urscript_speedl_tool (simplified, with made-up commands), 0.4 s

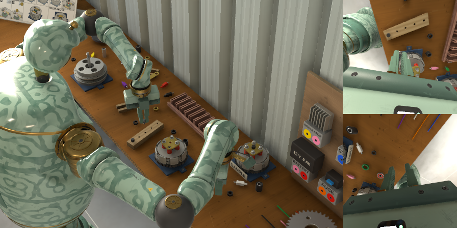R 97 1212 1074, 0 100 0, -18 0 -98, 26. L -137 1231 1406, 0 100 1, 97 0 23, 8. Base. Camera 1363, -2 65 76, 100 4 0

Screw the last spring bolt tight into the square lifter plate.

right: speedl(in_tool([0.000, 0.000, 0.000, 0.00, 0.00, 0.00]), a=5)
right: rq_move(195)
left: speedl(in_tool([-0.084, 0.040, -0.024, 0.00, -0.02, -2.15]), a=5)
left: rq_move(254)
set_base([0.000, 0.000, 0.000])
